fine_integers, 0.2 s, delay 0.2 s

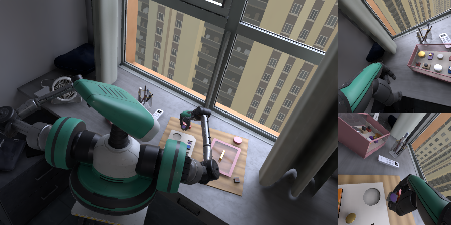R 588 -222 869, 0 0 -100, 72 69 0, 12, tips 15 27 124, 15 64 126, 7 44 66, -10 41 59, -22 40 53. L 453 282 1030, 0 -1 -100, -99 -17 0, 23, tips 15 -21 124, 15 -73 126, 7 -44 74, -10 -40 66, -22 -39 60. Base. Camera -625 -201 2046, 74 5 -67, 18 -98 13
58782,-22249,86858,12341,28834,-22,1156,1498,2729,12446,1503,6380,12568,694,4391,6569,-980,4105,5871,-2155,4037,5341,45296,28189,102953,23967,-20208,72,2292,1494,-2066,12419,1481,-7327,12573,652,-4389,7373,-1010,-4028,6601,-2154,-3923,5963,0,0,0

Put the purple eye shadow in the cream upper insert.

55744,-24554,86714,7817,30428,42,0,1588,3598,12264,1607,5555,12360,684,4389,6627,-988,4074,5871,-2110,3987,5380,45285,28185,102957,23968,-20211,71,2356,1509,-2085,12424,1474,-7292,12573,649,-4400,7395,-1013,-4054,6538,-2074,-3935,5961,6,7,0
